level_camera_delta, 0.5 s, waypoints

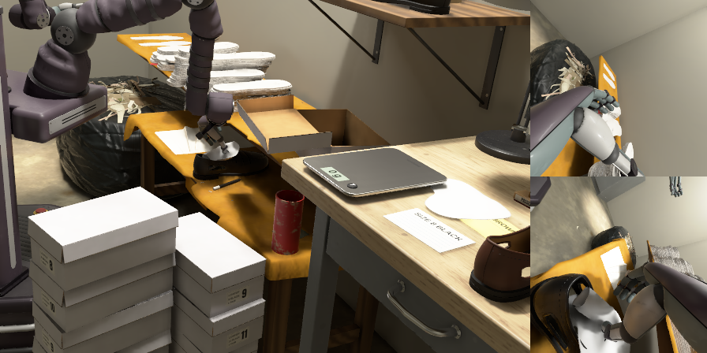R -94 746 1959, 33 85 42, -65 -12 75, 51, tips 16 9 140, 21 75 141, 4 75 140, -13 76 136, -27 78 121. L -571 404 2315, 94 -17 31, 24 -33 -91, 114, tips 15 24 137, 21 -109 141, 4 -109 141, -13 -110 136, -28 -111 118. Camera 829, 3 40 92, 100 -8 0

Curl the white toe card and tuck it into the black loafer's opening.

R511536505512510494502t498498500i500500500m500501501r500500500l500500500 L499500499500500500500
